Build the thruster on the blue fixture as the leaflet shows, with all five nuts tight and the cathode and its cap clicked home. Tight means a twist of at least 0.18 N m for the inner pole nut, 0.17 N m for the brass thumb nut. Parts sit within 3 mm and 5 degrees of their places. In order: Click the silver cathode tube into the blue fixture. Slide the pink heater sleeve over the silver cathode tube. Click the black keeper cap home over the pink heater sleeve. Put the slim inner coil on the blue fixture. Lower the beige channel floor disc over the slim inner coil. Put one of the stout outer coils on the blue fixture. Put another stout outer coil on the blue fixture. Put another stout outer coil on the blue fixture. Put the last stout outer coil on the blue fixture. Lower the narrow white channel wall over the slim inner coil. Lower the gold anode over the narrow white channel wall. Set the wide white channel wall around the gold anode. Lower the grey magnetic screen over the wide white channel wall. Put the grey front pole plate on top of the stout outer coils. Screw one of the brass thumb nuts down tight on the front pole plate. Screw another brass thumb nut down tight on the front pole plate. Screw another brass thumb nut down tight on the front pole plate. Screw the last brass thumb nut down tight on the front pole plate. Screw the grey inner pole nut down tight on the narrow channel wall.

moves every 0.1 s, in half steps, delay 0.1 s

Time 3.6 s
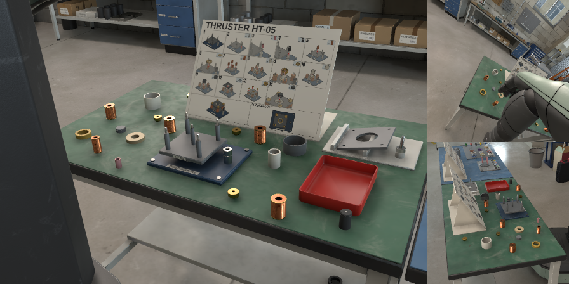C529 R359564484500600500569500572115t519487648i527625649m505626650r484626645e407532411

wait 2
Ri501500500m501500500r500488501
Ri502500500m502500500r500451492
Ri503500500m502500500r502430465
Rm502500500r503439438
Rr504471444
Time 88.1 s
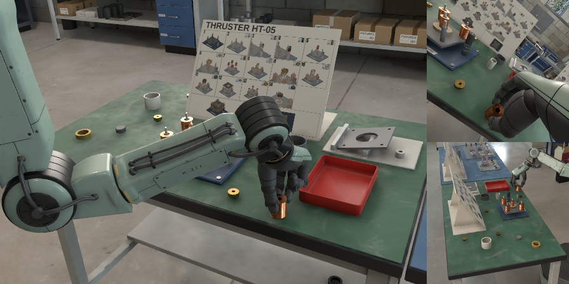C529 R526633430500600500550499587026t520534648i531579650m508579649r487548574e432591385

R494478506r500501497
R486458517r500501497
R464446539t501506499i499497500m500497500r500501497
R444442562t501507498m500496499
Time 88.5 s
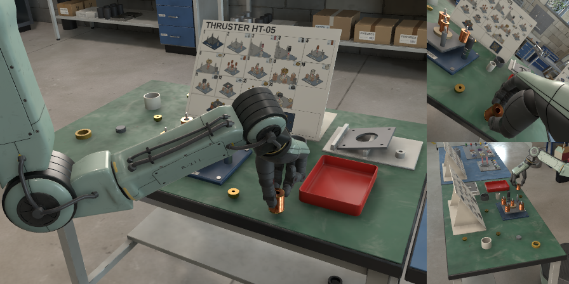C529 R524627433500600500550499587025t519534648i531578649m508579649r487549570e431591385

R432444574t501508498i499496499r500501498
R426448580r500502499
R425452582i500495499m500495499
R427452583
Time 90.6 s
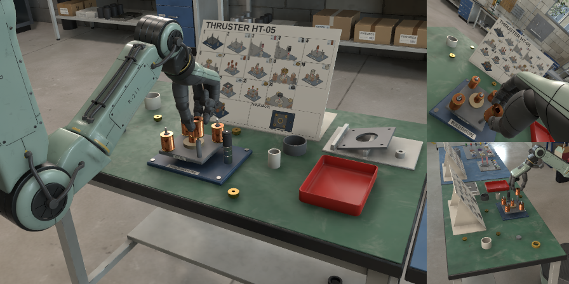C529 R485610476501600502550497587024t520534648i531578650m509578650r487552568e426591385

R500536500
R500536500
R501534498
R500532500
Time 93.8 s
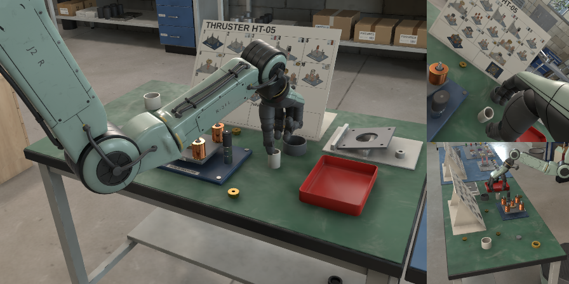C529 R531625477500600500550500587051t519521649i531591650m509592650r487549579e451587401

R500500500500500500500
hold
R499502502t500502500i500498500m499498500
R497514505t500506500i500495500m499494500
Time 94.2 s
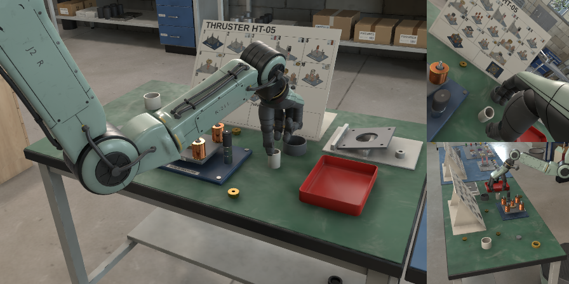C529 R531625477500600500550500587051t519521649i531591650m508591650r487549579e451587401

R494526506t500509500i500491500m500491500
R494528506t500511500i500490500m500489500
R495526504t500511500i500489500m500489500
R499522502t500511500i500489500m500489500
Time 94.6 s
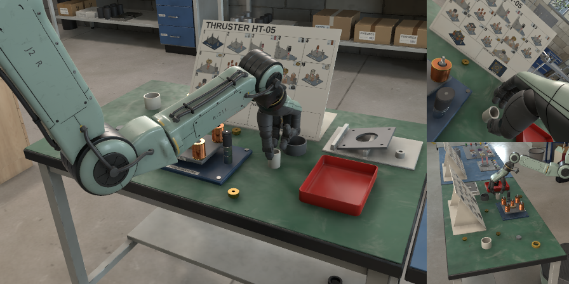C529 R530631479500600500550500587028t519533649i531580650m508579650r487549579e450587401

R500516500t500504500i500495500m500494500
R500510500t500501499i499499499m500499499
R498508499t500506498i499499499m500498498r500500499
Rt501510497i499497499m500497498r500500496
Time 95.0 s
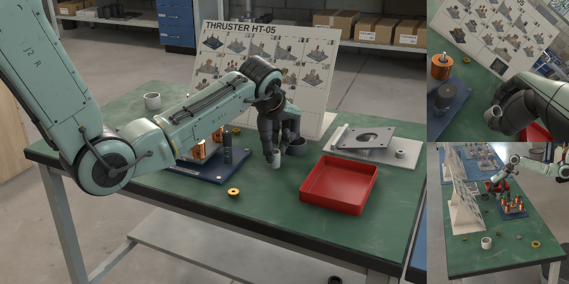C529 R530632479500600500550500587023t519534649i531576650m508576650r487549579e450587401

Rt501511497i499496499m500496498
Ri499495499m500495499r500500496
Rr500500497
Rr500500497
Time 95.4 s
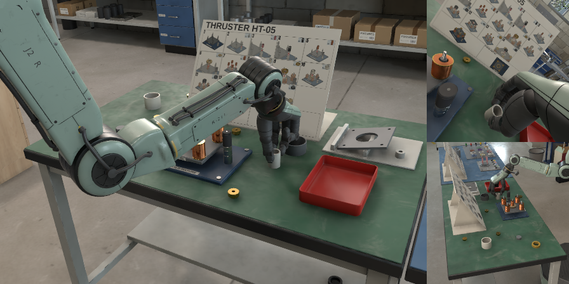C529 R530633479500600500550500587022t519535648i531576650m508576650r487549574e450587401

R498500499m500495498r500500497
R496480500r500501497
R489456503
R472432509r500501497
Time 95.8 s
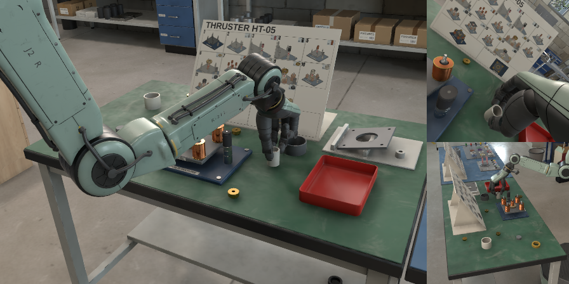C529 R529628479500600500550500587022t520535648i531576650m508576650r487549571e449587401

R451416513
R435410516
R426412520r499501498
R414424525
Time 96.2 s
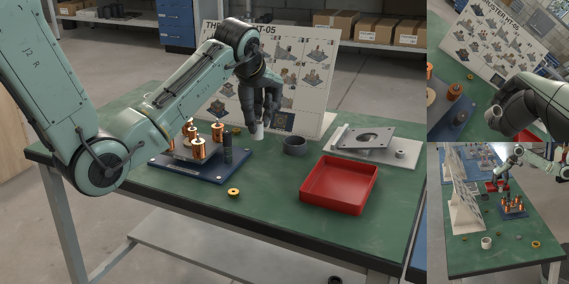C529 R516609483501600500550499587022t520535648i531576650m508576650r487550568e446588402

R403442528
R394464529
R391484529
R400502526
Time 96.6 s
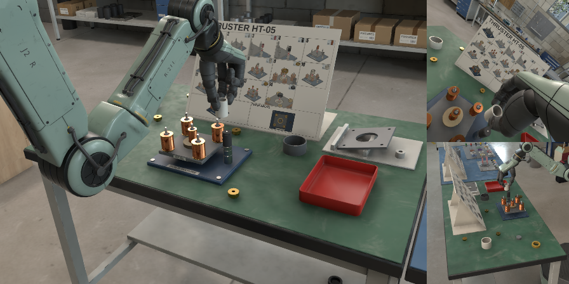C529 R493600489501600500550499586022t520535648i531576650m508576650r486551567e439589402

R418516522
R448526514
R475534507
R492522502
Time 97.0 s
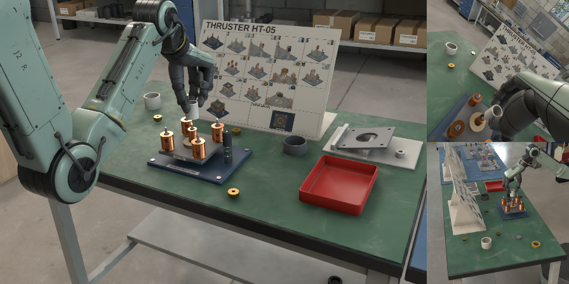C529 R481605492501600500550500587022t520535648i531576650m508576650r486551567e434590398

hold
R500500500
hold
hold
R501504498503500499500
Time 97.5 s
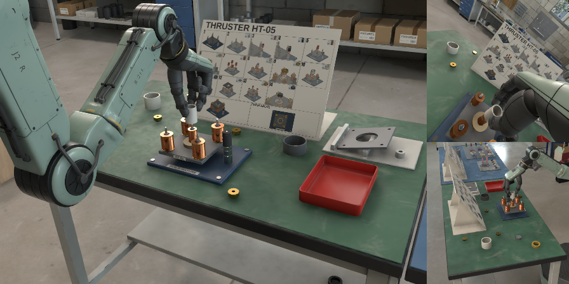C529 R481606492500600500550500587022t520535648i531576650m508576650r486551567e433590398

R501506498504500500500
R499512497503500499500
R500518500
R499530502
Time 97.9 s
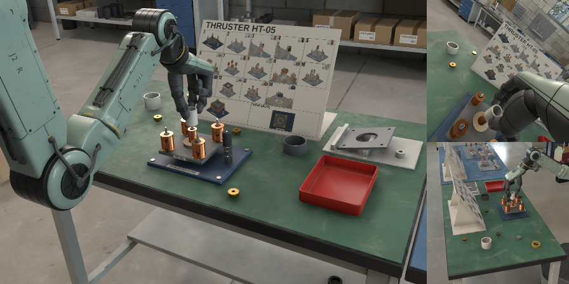C529 R481609492501600502550498587022t520535648i531576650m508576650r486551567e432590395

R500540500
R500542500
R500540500
R498530499
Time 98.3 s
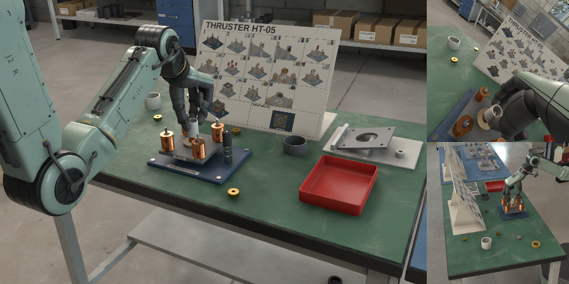C529 R481619492501600502550498587022t520535648i531576650m508576650r486551567e430591392

R498518499
R500508500
hold
hold
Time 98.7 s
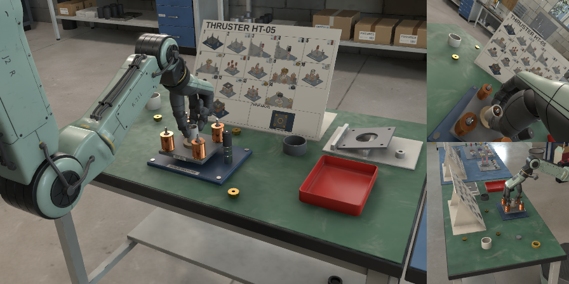C529 R481620492501600502550498587022t519535648i531576650m508576650r486551567e430591391

R500504500500502500500t500505499i500497499m500498499
Rt500500501i500499500m500499500
R500502500500504500500t500499500i500501500m500501500
hold
R500502500500502500500t500500499i500502500m500501500
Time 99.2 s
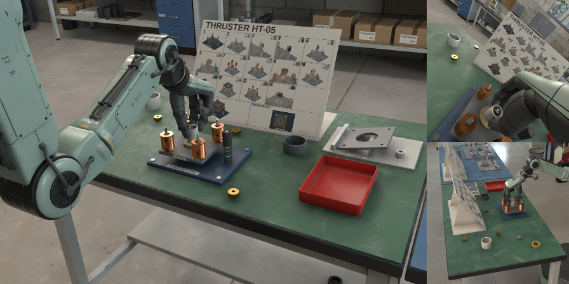C529 R481620492501600502552497585025t519533649i531577650m508577650r486551567e430591391

R500502500500504500500t500499500i500502500m500502500
R500500500t500495500i500506500m500506500r500500501
R500494500500502500500t500491500i500509500m500510500r500498506
R501472498t500489500i500511500m500511500r501497508
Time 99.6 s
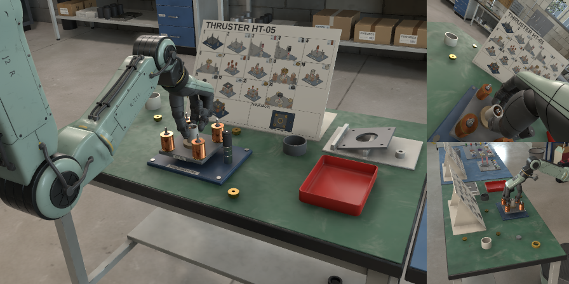C529 R481620492501600502554498584032t519530649i531581650m508581650r486551568e430591391

R496450502t500489500i500511500m500511500r501498508
R469448514t500489500i500511500m500511500r500500506
R437462529497500501500t500491500i500509500m500509500r500500504
R414486541t501495500r500500503
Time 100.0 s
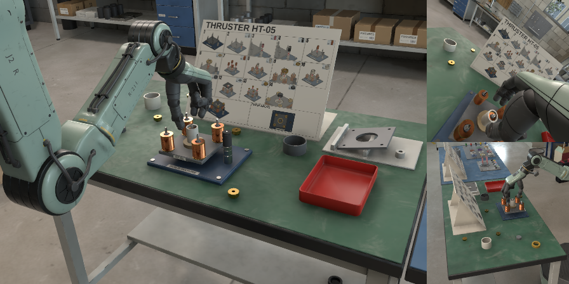C529 R476611494501600502554497584059t519517649i531595650m508595650r486548577e431591395

R401506547499498502500
R400518546
R400520546499498502500
R400520546
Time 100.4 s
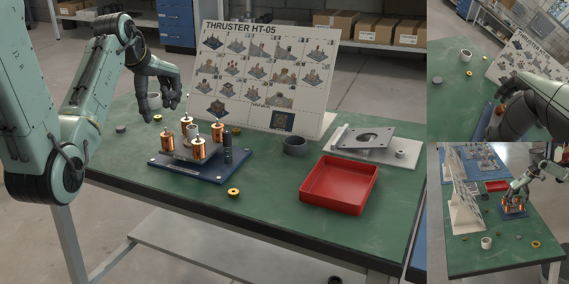C529 R455612504501600501553499584066t520513649i531598650m508599650r487548579e428590399

R400520546499496502500
R400520546
R400520546
R400520546501498503500
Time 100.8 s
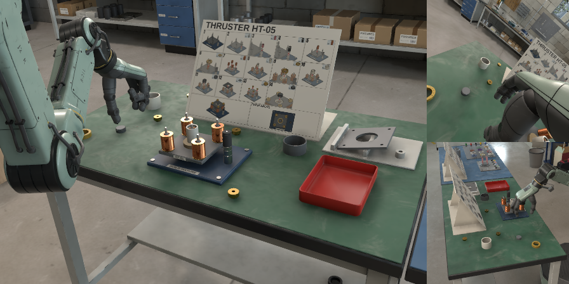C529 R432617515501600500552500585066t520513649i531599650m508599650r487548579e424589407

R401520544501496503500
R402522545
R406526543
R419528537
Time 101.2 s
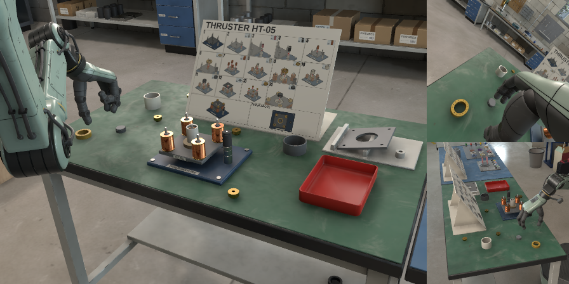C529 R411622525500600500551500586066t520513649i531599650m508599650r487548579e417585417

R435532529
R462536518
R485536505499498502500
R497522501
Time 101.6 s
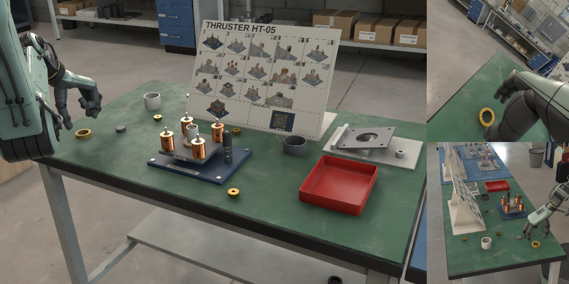C529 R398630531500600499551500586066t520513649i531599650m508599650r487548579e414583422

R502506501502500501500
hold
hold
R501512498t500504500i500498500m500498500
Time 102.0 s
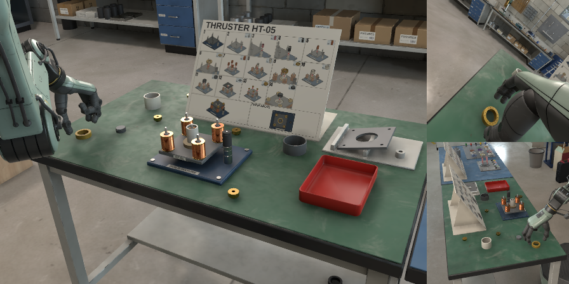C529 R398631531500600500550500586066t520513649i531599650m508599650r487548579e414583421

R501524498t500507500i500495500m500495500
R503526499t500510500i500491500m500492500
R503520499t500511500i500490500m500490500
R501518498t500510500i500489500m500489500
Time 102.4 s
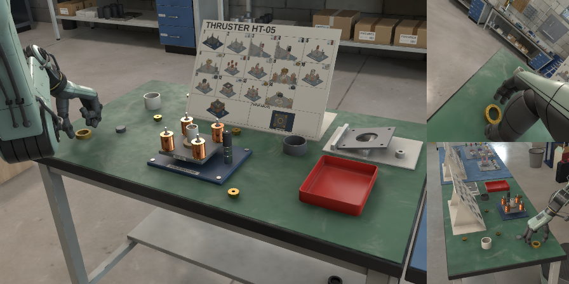C529 R399636531500600500550500586052t520521649i531592650m508593650r487548579e414584421

R500514500t500509500m500489500
Rt500502500i500494500m500495500
Ri499499499m500500499
Rt500505499i499498499m500499499r500501498
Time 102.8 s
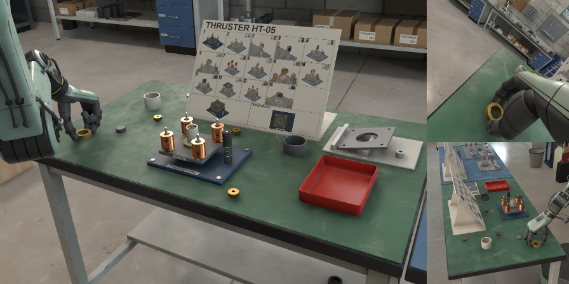C529 R399638531500600500550500586040t520526649i531584650m508585650r487548579e414584421

Rt501510498i499497499m500497499r500500496
Rt501509498
Rt501510498i500494499m500495499r500500497
Rr500500497
R501500498r500500497
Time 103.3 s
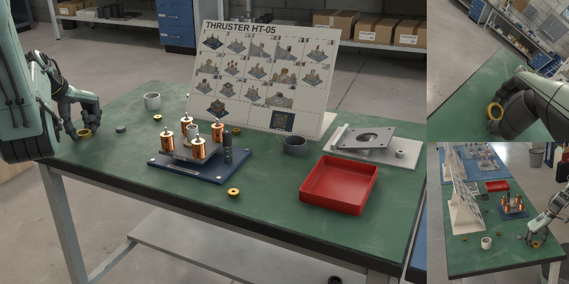C529 R399638531500600500550500586038t520527648i531584650m508585650r487549575e414584421

R508484493r500500497
R522464490r500501497
R552452477
R581452463r500501497
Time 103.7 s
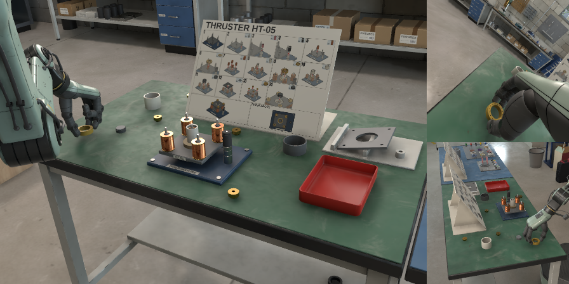C529 R404632528500600500550500586038t520527648i531584650m508585650r487549571e417585417

R598456455
R604462451
R606466452m500495498r500501498
R606466452
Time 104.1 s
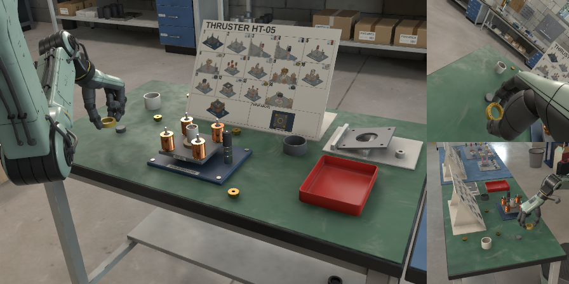C529 R427623518499600500550500587038t520527648i531584650m508585650r487550568e424589407

R609464452
R609466452
R607466451
R606466452
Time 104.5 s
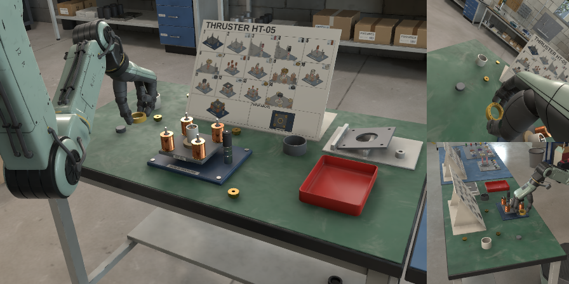C529 R450615507499600500550500587038t520527648i531584650m508585649r487551567e428590399

R606468452
R605468454
R597476456
R582490462
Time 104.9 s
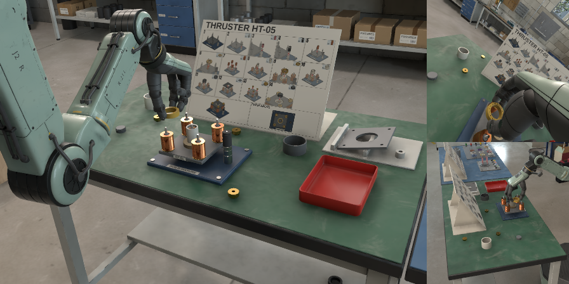C529 R473609496499600500550500587038t520527648i531584650m508585649r487551567e432590397

R555508476
R529522489
R512518495
hold
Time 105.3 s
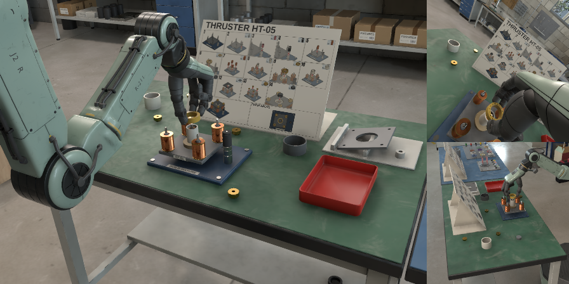C529 R481611492499600500550500587038t520527648i531584650m508585649r487551567e432590396

hold
hold
R498504499
R498508499499500502500
R500512500
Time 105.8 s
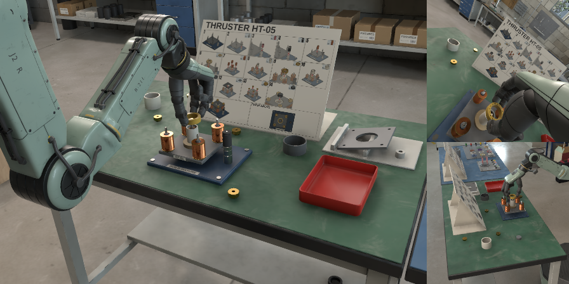C529 R481612492499600500550500587038t520527648i531584650m508585649r487551567e432590395

R500518500
R500530500
R500540500
R500542500
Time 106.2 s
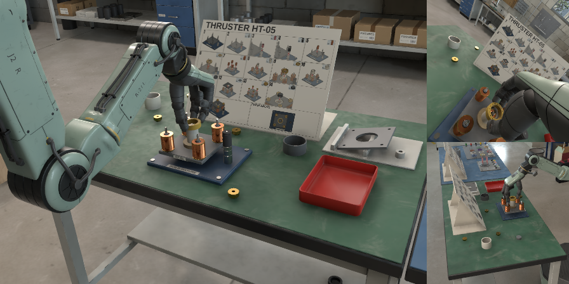C529 R481618492499600499550501587038t520527648i531584650m508585649r487551567e431591394

R500540500t502510498r500501500
R500530500
R500518500
R500508500
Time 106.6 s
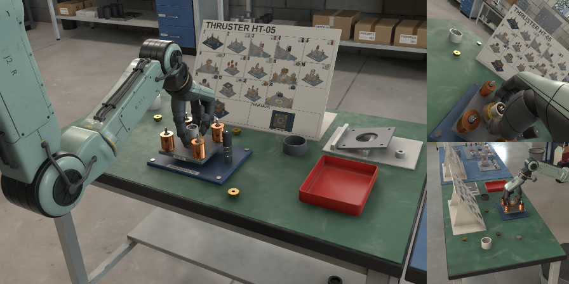C529 R481625492499600499550501587038t521527648i531584650m508585649r487552567e430591392

hold
hold
Rt500505500i499497500m500498500
R500502500500502500500t500499500i500499500m500499500
R500502500500504500500i500501500m500501500
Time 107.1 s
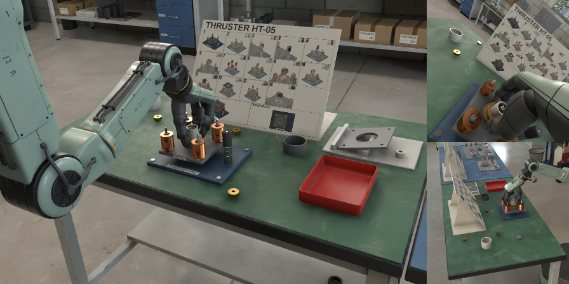C529 R481626492499600500550501586039t521526649i531584650m508585649r487552567e430591392

R498502499500504500500
Rt501500500i500502500m500502500
R500502500500502500500t500499500m500502500
R500500500500504500500t500495500i500505500m500506500r500500501
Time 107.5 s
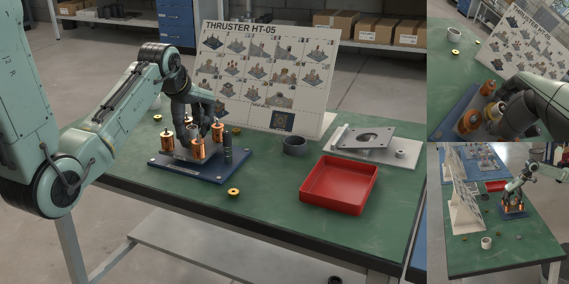C529 R481626492499600500552501585042t521525649i531586650m508586649r487552567e430591391

R500494500500504500500t499491500i500509500m500511501r500498506
R502470501t499489500i500511500m500515501r500497508
R501444503t499489500i499512500m500512500r500497508
R492426518t500492500i499509500r500499506
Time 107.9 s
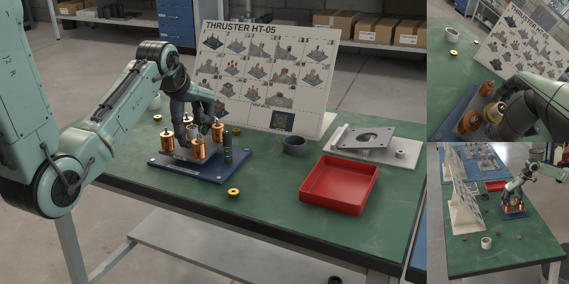C529 R481621492499600500554500584062t520516649i531596650m508599650r487549574e431591393

R483426538500496500500t500495500r500500504
R468452572500494500500r500500503
R457486600499492502500
R451506610499490502500
